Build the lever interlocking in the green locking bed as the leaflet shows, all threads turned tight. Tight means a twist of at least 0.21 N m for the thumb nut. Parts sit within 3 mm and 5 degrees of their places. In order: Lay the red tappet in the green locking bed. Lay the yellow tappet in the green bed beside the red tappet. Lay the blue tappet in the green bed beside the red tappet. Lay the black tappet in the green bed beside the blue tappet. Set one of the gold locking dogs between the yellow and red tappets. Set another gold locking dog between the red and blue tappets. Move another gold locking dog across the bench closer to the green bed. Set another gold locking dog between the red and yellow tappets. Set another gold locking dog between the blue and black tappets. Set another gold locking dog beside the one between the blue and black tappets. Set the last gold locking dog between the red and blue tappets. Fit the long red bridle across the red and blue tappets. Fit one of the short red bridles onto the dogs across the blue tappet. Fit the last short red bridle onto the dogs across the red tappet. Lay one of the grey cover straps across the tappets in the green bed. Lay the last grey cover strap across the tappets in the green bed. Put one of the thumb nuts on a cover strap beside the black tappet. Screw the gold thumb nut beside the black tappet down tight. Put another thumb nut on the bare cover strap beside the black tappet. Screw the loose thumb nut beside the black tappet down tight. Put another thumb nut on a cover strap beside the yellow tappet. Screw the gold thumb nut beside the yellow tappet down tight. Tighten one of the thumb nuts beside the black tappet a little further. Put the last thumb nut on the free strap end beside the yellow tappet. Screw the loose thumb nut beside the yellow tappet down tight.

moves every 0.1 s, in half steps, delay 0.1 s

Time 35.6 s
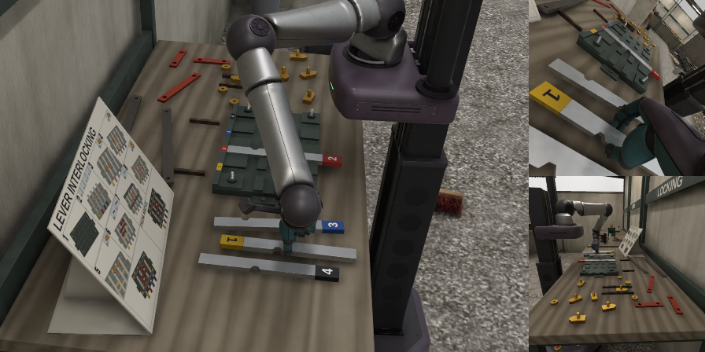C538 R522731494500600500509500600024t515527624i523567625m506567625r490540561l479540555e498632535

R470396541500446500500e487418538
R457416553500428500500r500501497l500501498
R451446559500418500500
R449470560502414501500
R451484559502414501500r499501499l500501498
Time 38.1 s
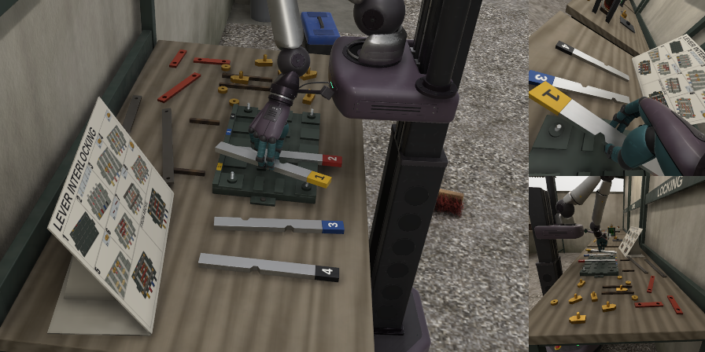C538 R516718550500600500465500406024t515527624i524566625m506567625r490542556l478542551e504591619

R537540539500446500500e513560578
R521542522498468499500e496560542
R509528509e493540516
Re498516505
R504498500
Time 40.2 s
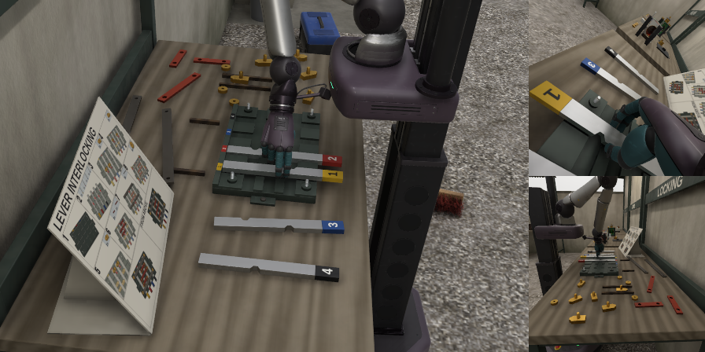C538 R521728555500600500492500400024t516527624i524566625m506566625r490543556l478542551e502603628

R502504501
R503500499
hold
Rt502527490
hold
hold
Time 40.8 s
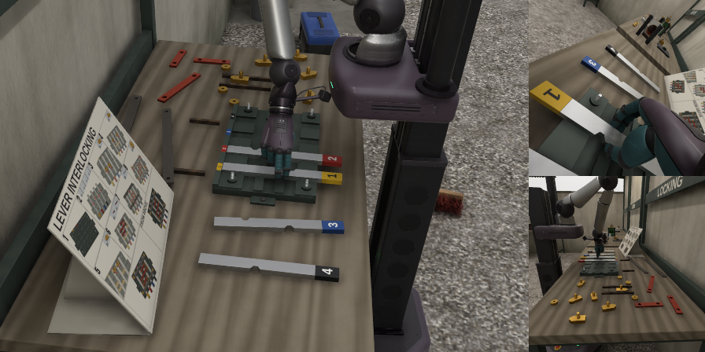C538 R521729555500600500492500400024t516527624i524566625m506566625r490543556l478542551e501604627

R502502501t501514496i499493498m500494497
Rt501500500i501500500m500499500
Rt500498500i500502500m500502500
Rt500496500i500504500m500504500
Rt500492500i500508500m500508500r500499502l500499501
Rt500492500i500509500m500506500r500500504l501497503
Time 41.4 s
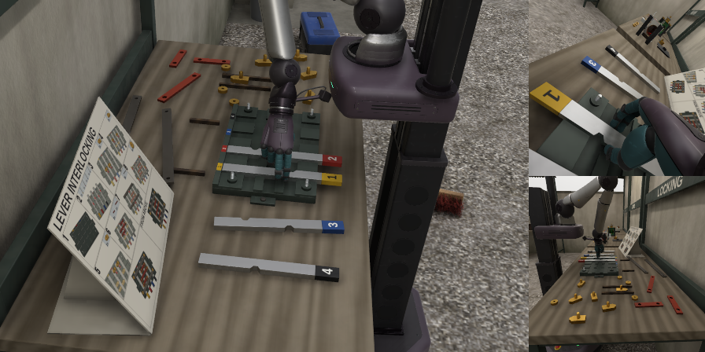C538 R521729555500600500492500400030t516524624i524569625m506570625r490543556l478542551e501604627

Rt499492500i500508500r500498506l501498505
Rr500499503
R502490501r500500502l500500502
R502472501t499500500i500499500r500499505l500500504
R500450485t500509499i499497500m500497499r500499504l500500503
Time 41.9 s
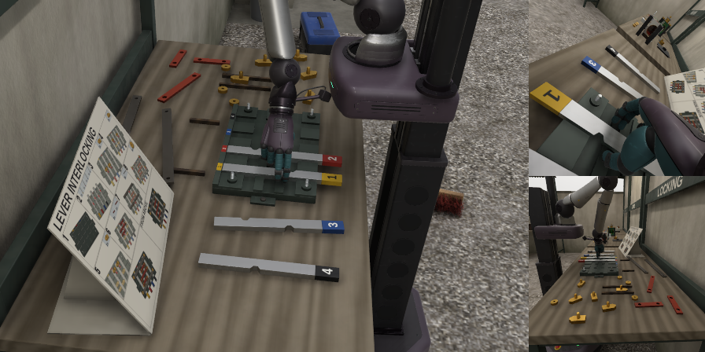C538 R521728555500600500492500400045t515516624i524578625m506575625r490541563l479539557e502603628

R500434461500498500500t501518497i499492499m500493498r500499500l500501500
R498438427500496500500t501503500i500499500m500499500r500500501l500500501
R497460394500492500500t500494501i501500500m500503501
R497482371500492500500
R495494360500492500500
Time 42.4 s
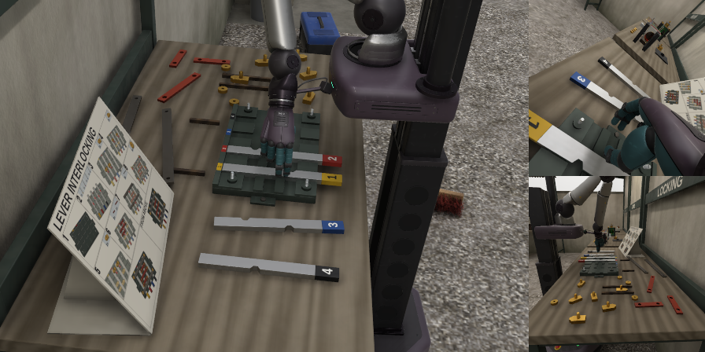C538 R520718540500600501495501400038t515520624i524574625m506573625r490540566l478539559e500591609

R497500360500492500500t500499500
R496508367499492502500
R498520392499492502500
R501536430
R502538466
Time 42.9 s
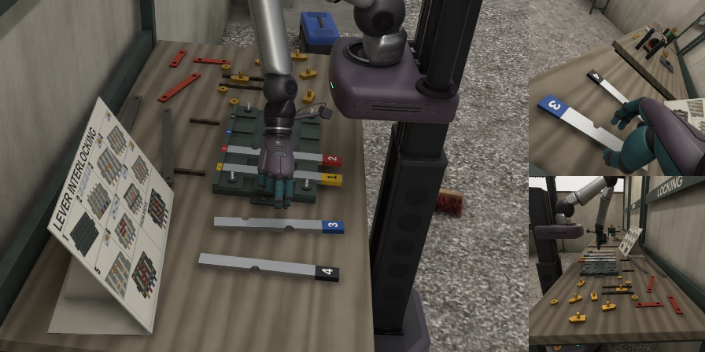C538 R519721515500600501501501400039t515519624i524574625m506574625r490541566l478539559e495592580

hold
hold
R502502501
hold
hold
R501522503498500499500
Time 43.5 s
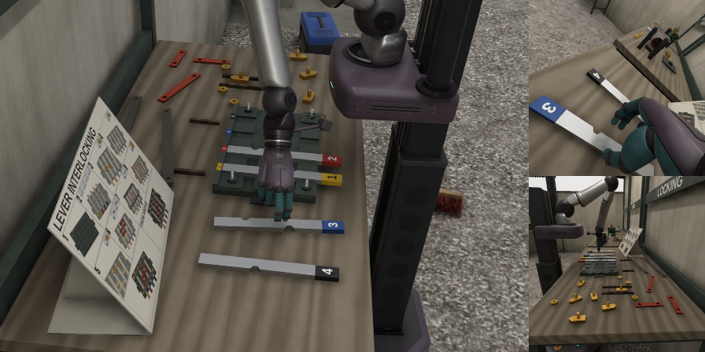C538 R519725513500600501501501400039t515519624i524574625m506574625r490541566l478539559e493596578

R502546505e474556504
R502560505e470570499
R501558503e474562495
R502538501e485542495
Re493522497
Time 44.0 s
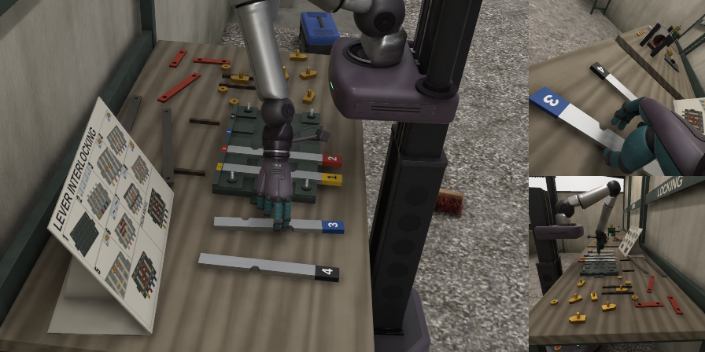C538 R519734513500600500501500400039t515519624i524574625m506574625r490541566l478539559e488607577

hold
R501500503
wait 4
R503498503
hold
hold
hold
Rt500505500i500496500m500496500
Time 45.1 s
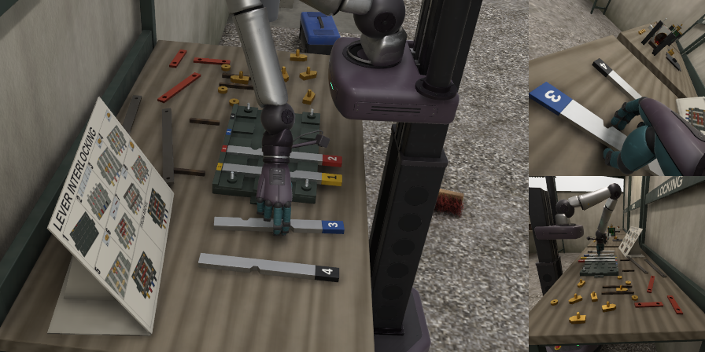C538 R519735513500600500501500400039t515519624i524574625m506574625r490541566l478539559e488608577

hold
Ri500496500m500496500
Rt500503500i500496500m500496500
Rt500503500m500496500
Rt500503500i500496500m500496500
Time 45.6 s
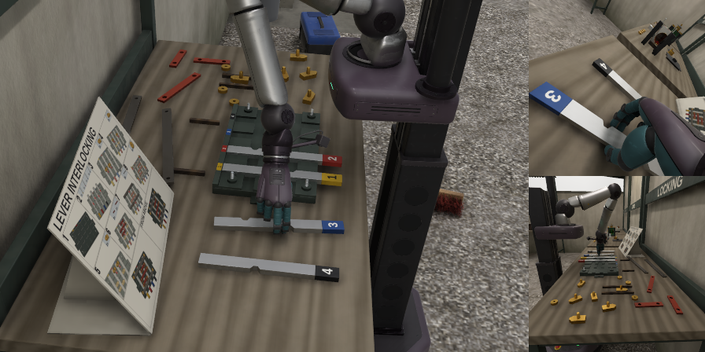C538 R519735513500600500501500400029t515525624i524568625m506568625r490541566l478539559e488608578

Ri499499500m500499500
Rt501514497i499494499m500494498r500500498l501500498
Rt502524492i498490497m500489495r500500497
Rt503527490i498488496m500487494l501501497
R501494503t503527491i498486496m499486495r500500497
R501474503r500500497l501500498
R502448505r500500497l500500498
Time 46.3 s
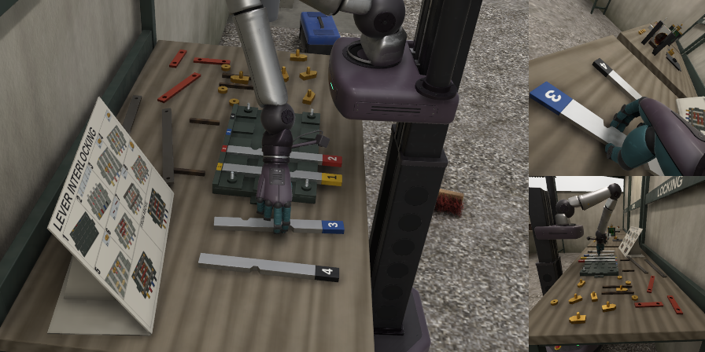C538 R519735514500600500501500400024t515528624i523567625m506567625r490541562l479540556e488608578

R503418519m500486494r500500497l500500498
R505394542500502500500
R510406581500504500500t501527490r500501497l500501498
R513430613500504500500
R514462640500506500500
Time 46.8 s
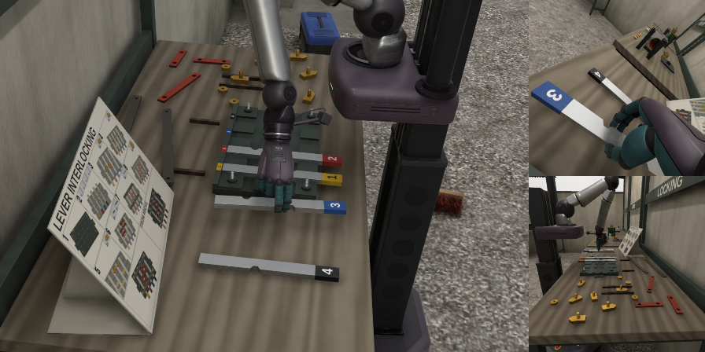C538 R519720522500600500499500400024t516528624i523567625m506567625r490541558l479540553e496591592

R514480653r499501498l500501498
R514490658500506500500
R517494657501506498500
R517496648501506498500
R516496639501506498500
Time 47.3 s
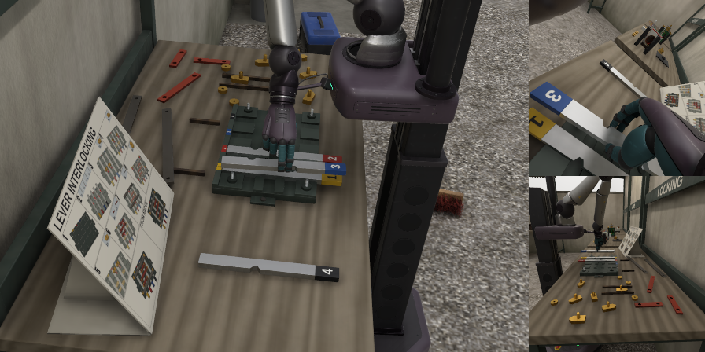C538 R521717553500600500495500400024t515527624i523567625m506567625r490542556l478542551e513593633

R514496636e693542677
R513496637500506500500e712538644
R514498640500506500500e716534606
R515506638500506500500e703534571
R514518620e658536545
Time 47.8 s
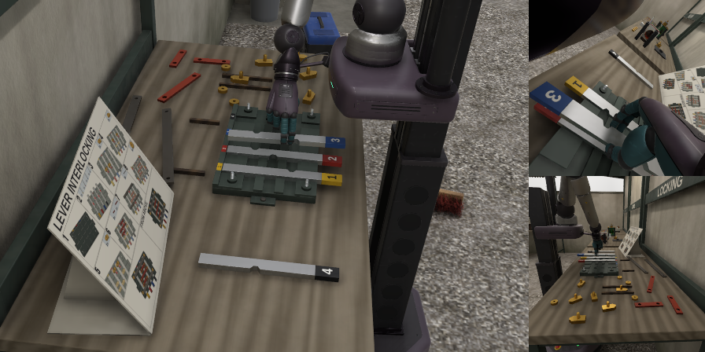C538 R524717579500600500492500400024t515527624i523567625m506567625r490542556l478542551e545599660

R511536584500504500500e589542527
R506542545e530538516
R502532516
R500514504
hold
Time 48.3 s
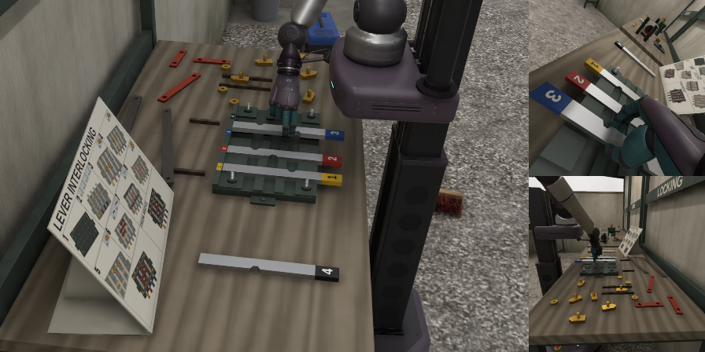C538 R525725595500600499490499401024t515527624i523567625m506567625r490542556l478542551e565608667

hold
hold
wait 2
R500494496
hold
R500494496
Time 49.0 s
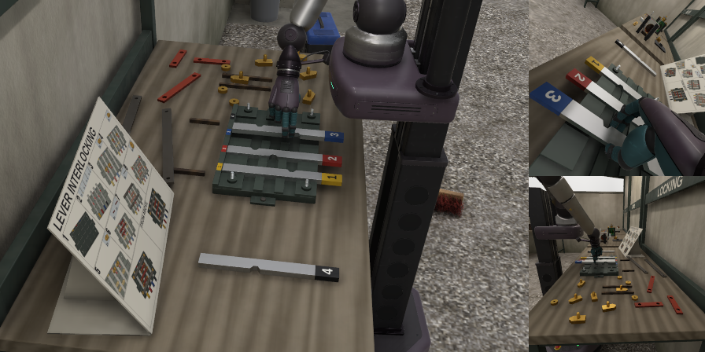C538 R525725595500600500490500401024t515527624i523567625m506567625r490542556l478542551e564608667

hold
hold
R501502498
R501508498500498500500
R499512497
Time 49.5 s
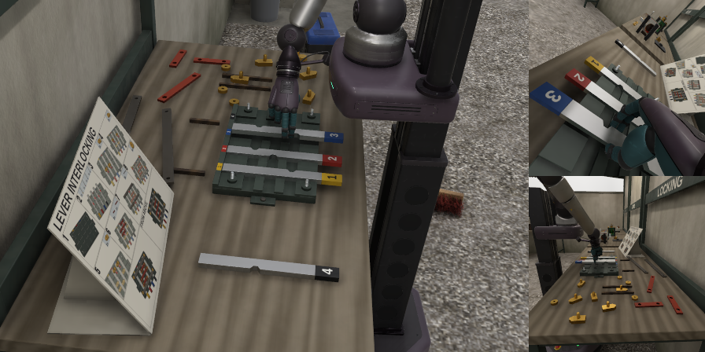C538 R525726595500600500490500400024t515527624i523567625m506567625r490542556l478542551e563609667

R499510497
R499510497
R501510498
hold
hold
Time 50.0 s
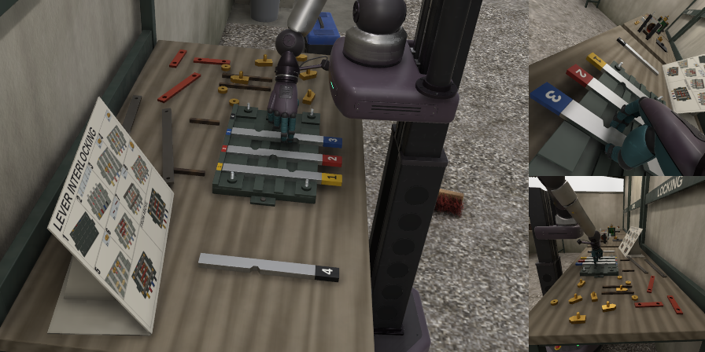C538 R525729595500600500491500400024t515527624i523567625m506567625r490542556l478542551e561611668

hold
R500502500t501520494i500490498m499489496r500501500
Rt500507498i500497499m500496498
Rt500499500i500501500m500501500r500499500
Rt500497500i499503500m500503500r500499500
Rt500495500i499505500m500505500
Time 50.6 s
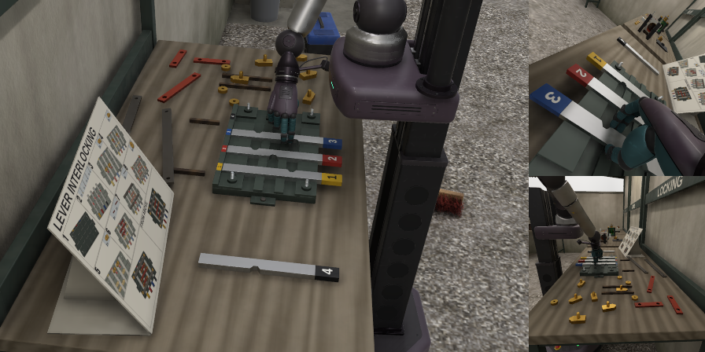C538 R525729595500600500491500400028t515526624i523568625m506568625r490542556l478542551e560612668

Rt500491500i500508500m500508500r500500503l500499503
Ri500509500m500508500r500499504
Rt500493500i501507500m500506500r500499507l501498506
R501498498i501504500m500504500l500499503
R501478498t500499500i501499500m500500501r500500505l501499505
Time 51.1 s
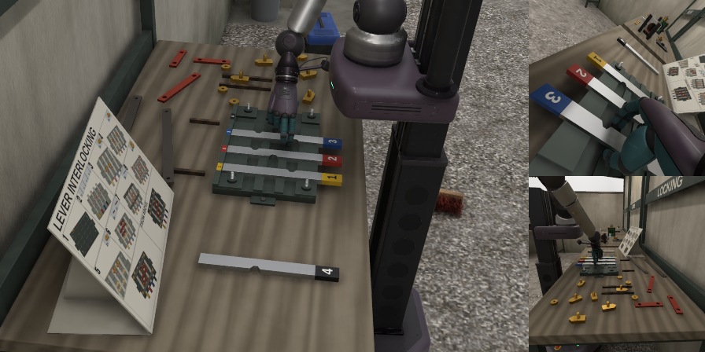C538 R525729595500600500491500400046t515517624i524579625m506577625r490540563l478539556e560612668

R500454491t501509500i500496500m500497500
R498438462t501520497i499491499m500491498r500500499l501500500
R494436425t500501500i500497500m500498500r500500501l500500501
R488454389
R486476366
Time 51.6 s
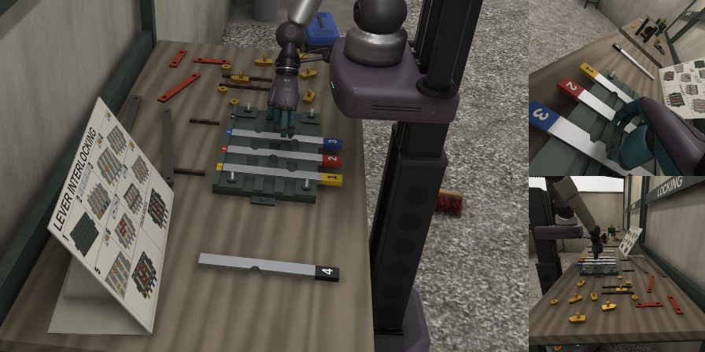C538 R524719585500600500491500400035t515523624i524573625m506573625r490540566l479539559e553602663

R485492357t500496501i500501500
R488498356
R487498354
R489498350e333476306
R487498345e363482298
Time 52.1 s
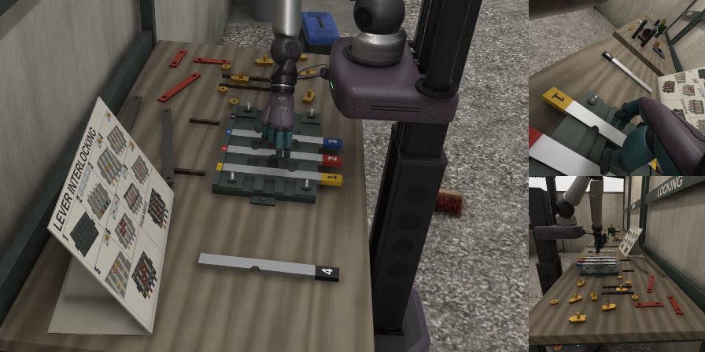C538 R520718556501600500490500400040t515519625i524574625m506574625r490540566l479539560e512594634

R487500343e396488297
R488500341e427490302
R488498341499500502500e453492312
R487498338e473492321
R486496340e491494334
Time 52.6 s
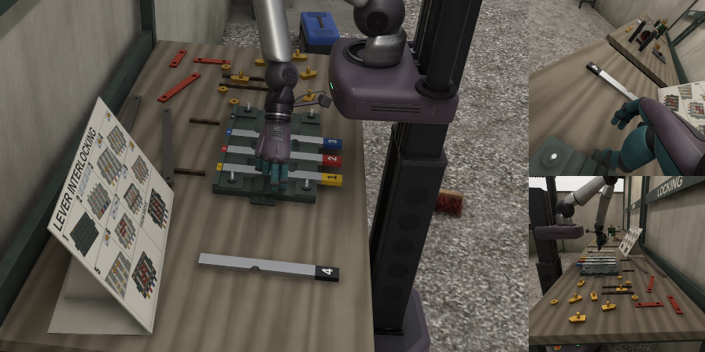C538 R517718527501600500490500400040t515519625i524574625m506574625r490540566l479539560e497592600

R488498341e505496342
R487498343e516498352
R488500346e523504361
R489504348e528510370
R491518378e522524393
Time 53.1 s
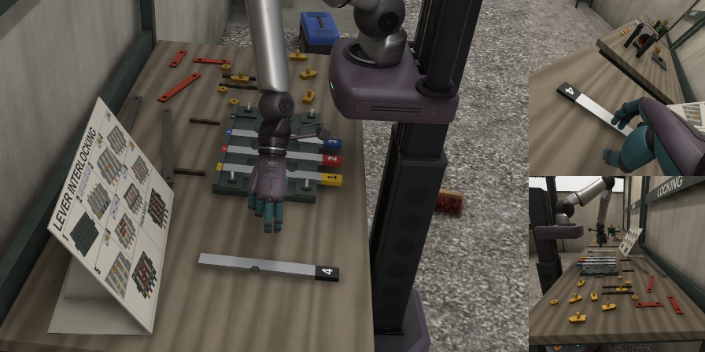C538 R513719490501600500490500400040t515519625i524574625m506574625r490540566l479539560e499592562

R495536419e506540424
R498538460e493542457
R499526487e491530481
Re494514493
hold
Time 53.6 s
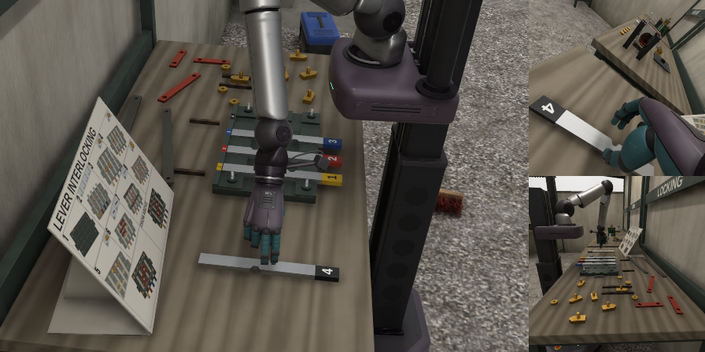C538 R512725480501600500490500400040t515519625i524574625m506574625r490540566l479539560e499598552

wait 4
R503498503
hold
hold
R503498503
hold
hold
hold
R501522503500502500500
R501544503
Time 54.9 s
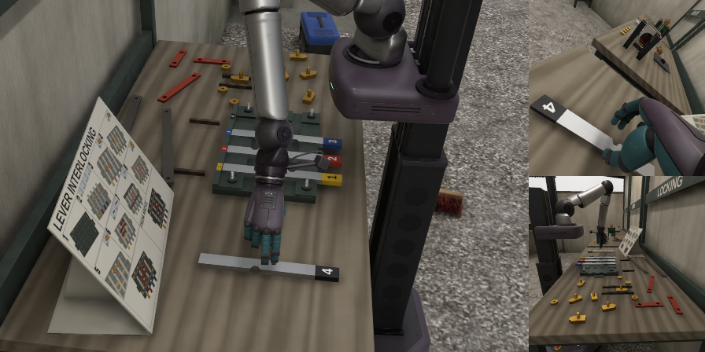C538 R513725480500600500490500400040t515519625i524574625m506574625r490540566l479539560e499598552

R501560503
R501556503
R501538503
hold
R502506501
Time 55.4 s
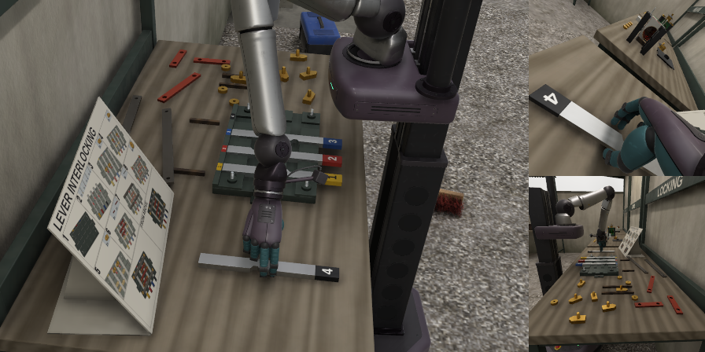C538 R512735480501600500490500401040t515519625i524574625m506574625r490540566l479539560e495608550

hold
hold
hold
Rt500506500i500495500m500495500
hold
Rt500506500i500495500m500494500
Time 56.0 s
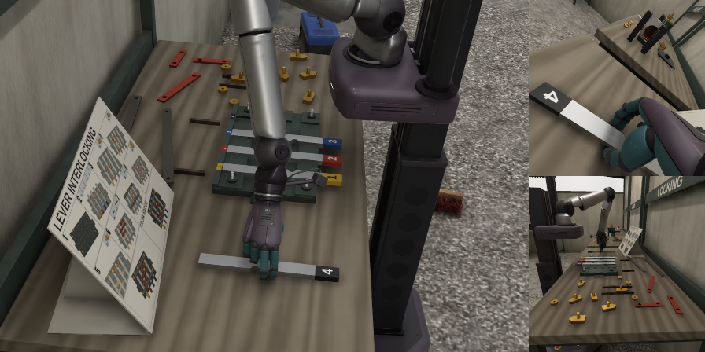C538 R512735480500600500490500401034t515522625i524571625m506572626r490540566l479539560e495608550

Rt500505500i500495500m500494500
Rt500500499i500495500m500495500
Rt500502499i500499500m500499499
Rt501513497i499496499m500495498r500500499l500500499
Rt502524493i498491497m499490496r500500497l501500497
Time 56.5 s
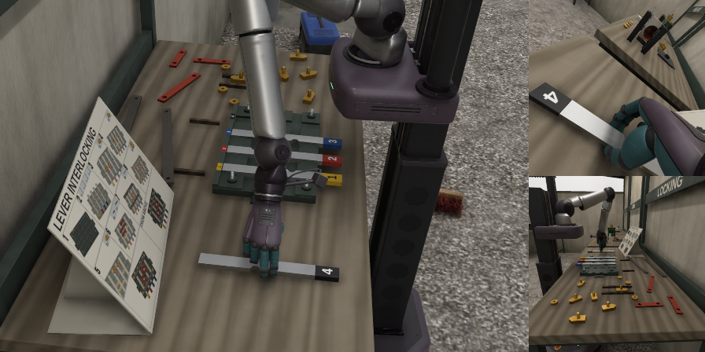C538 R512735480500600500490500401027t515525624i524567626m506567626r490540566l479539560e495608550

Rt503530490i498487496m499486495
Rt503528490m499486494r500500497l501501497
R501484503i499486496r500500497
R501460503r500500497l500500498
R501430512m500486494r500500497l500500498
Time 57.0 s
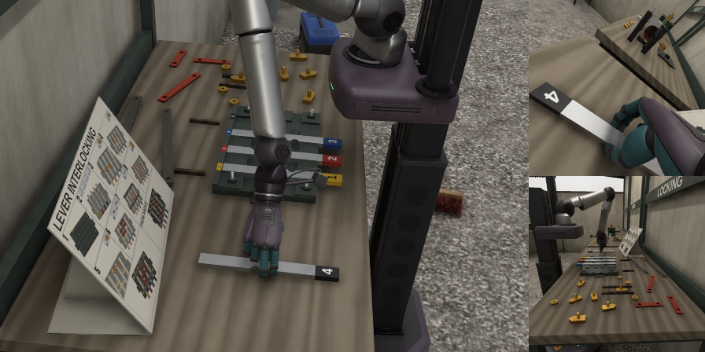C538 R512734480501600500490500401024t515527624i524567625m506567625r490540561l479540555e495607551

R505402528
R510396561r500501497l500501498
R513416598e512426595
R516444630e495456618
R518472651r500501498l500501498e484480633
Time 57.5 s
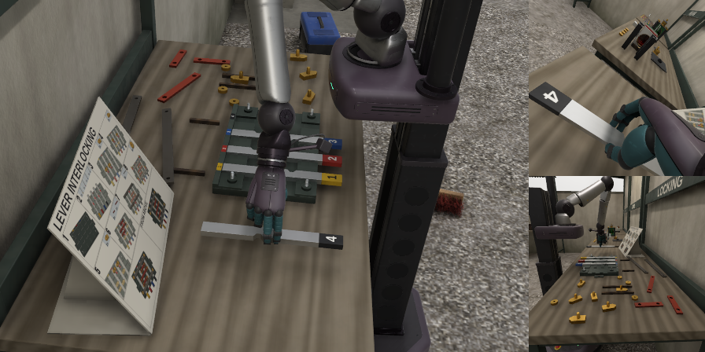C538 R514718494500600500489500401024t515527624i524567625m507567625r490541558l479541552e498591565

R519484658e485494640
R521490658e493502648
R521494658r499501499e505506656
R523494659e522508666
R522494661e541508676
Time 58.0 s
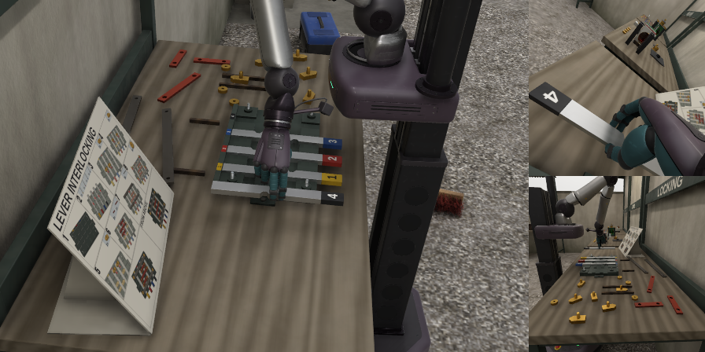C538 R517717523500600500489500401024t515527624i524567625m507567625r490542556l478541551e496590590

R522494661e565508687
R520494660e592510695
R520494656e626514697
R521494654e661518693
R520494650e692524678
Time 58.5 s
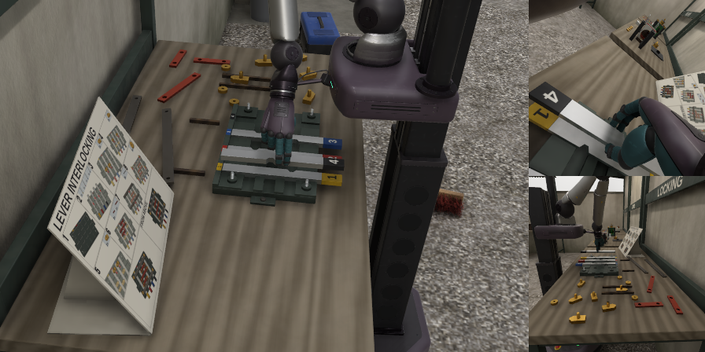C538 R521717558500600499490499401024t515527624i524567625m507567625r490542556l478542551e516594638

R520494651e714526653
R520494651e729528620
R520494656e730526584
R519494658e715524549
R519496658e685522522
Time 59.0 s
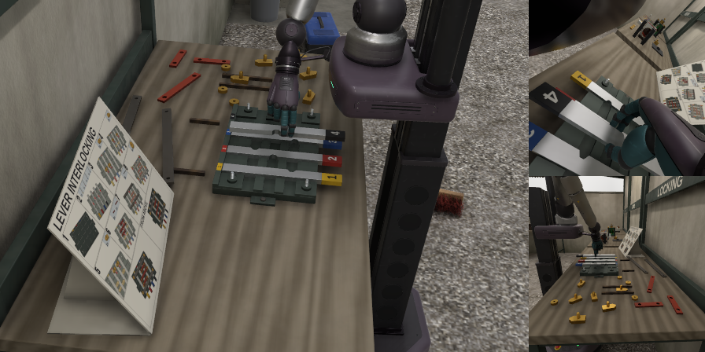C538 R524717590500600500490500401024t515527624i524567625m507567625r490542556l478542551e561600663

R519504649e644522506
R518516631e598528500
R512534591501500498500e548536506
R506542551
R503532519
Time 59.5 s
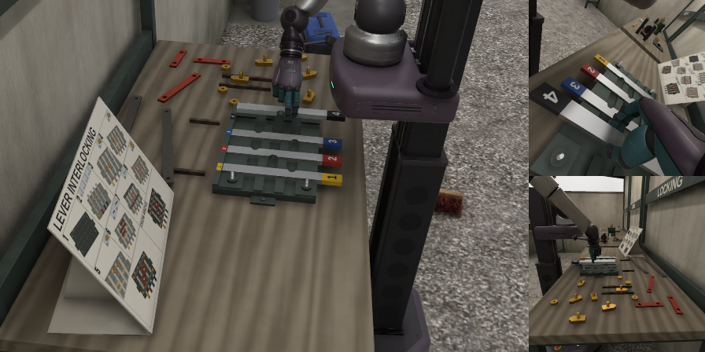C538 R528722615500600499490499401024t515527624i524566625m507567625r490542556l478542551e582606666

R500516504
hold
hold
hold
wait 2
R500494496
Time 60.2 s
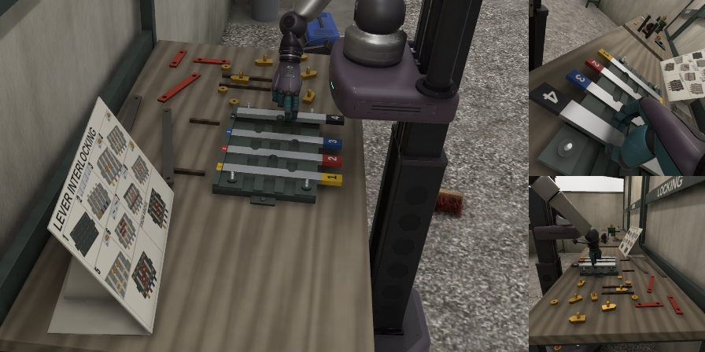C538 R527725615501600500490500401024t515527624i524566625m507567625r490542556l478542551e581608666

hold
R498494495
R500494496
hold
hold
hold
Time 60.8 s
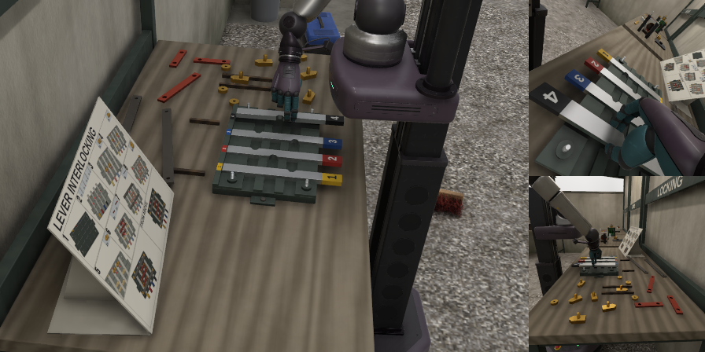C538 R527725615501600500490500401024t515527624i524566625m507567625r490542556l478542551e580608666

R498502499
R498508499502502501500
R496512498
R496512498
R496512498
R498512499
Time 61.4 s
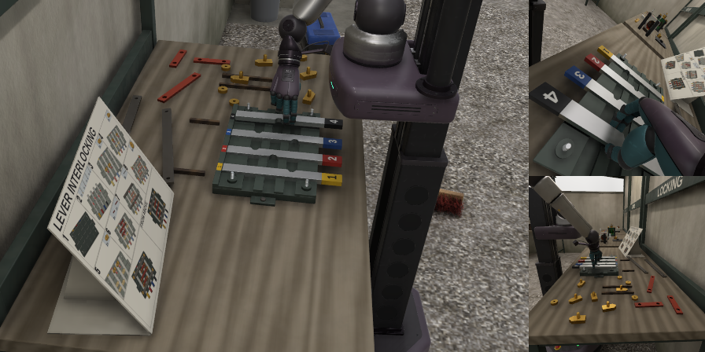C538 R527728615500600501489501401024t515527624i524566625m507567625r490542556l478542551e579610667

hold
hold
hold
R501502498t503521493i498489496m499490496
Rt501507498i499496499m500496499
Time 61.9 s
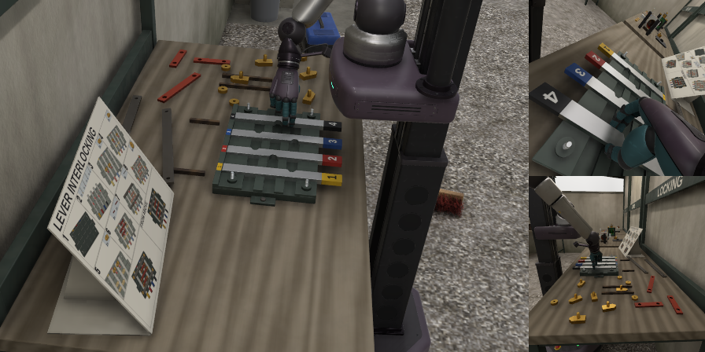C538 R526729615500600500489500401024t515527624i524566625m507567625r490542556l478542551e578612668

Rt500499500i500501500m500501500
Rt500497500i500504500m500504500
Rt500496500i500506500m500506500
Rt500492500i500509500m500509500r500500503l500499504
Rt500492500i500508500m500508500r500499503l500499503
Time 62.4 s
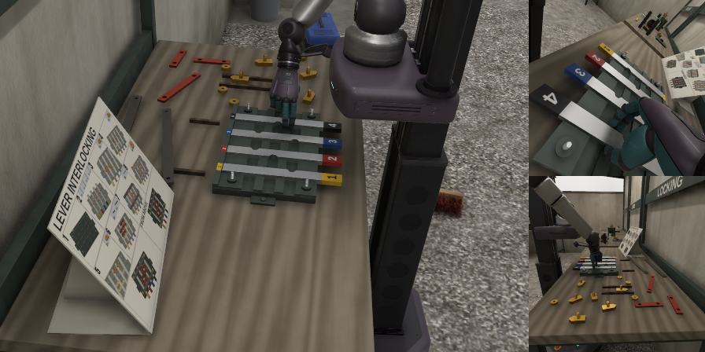C538 R526729615500600501489501401032t515523624i524571625m507571625r490542556l478541551e578611668

Ri500507500m500507500r500498507l501498505
R501498498r500499504l500500503
R501478498t500501500i500500501m499500501r500499506l501499505
R494454499t500510499i499496500m499497500r500500503
R465436504500504500500t501520496i499490499m500491498r500500499l501500500
